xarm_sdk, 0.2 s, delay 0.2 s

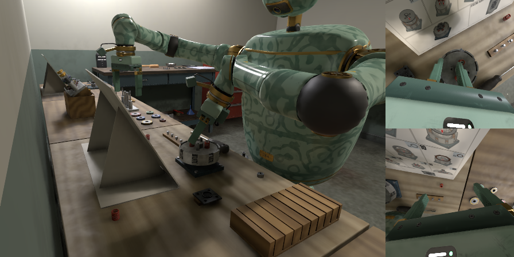R 500 -369 189, 1 0 -100, 36 -93 1, 110. L 416 -38 104, 34 -33 -88, -70 -71 0, 32. Base. Camera 764 516 342, -50 -81 -31, -86 52 2
right.set_servo_cartesian([500.4, -369.0, 188.6, 179.7, -0.3, 20.9])
right.set_gripper_position(850)
left.set_servo_cartesian([416.1, -38.4, 104.0, -179.8, -28.0, -44.7])
left.set_gripper_position(246)
base.move(0.0, 0.0, 0.0)

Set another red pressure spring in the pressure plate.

right.set_servo_cartesian([500.5, -368.1, 188.9, 179.6, -0.2, 20.9])
left.set_servo_cartesian([459.3, 58.1, 113.3, -179.6, -27.8, -46.1])
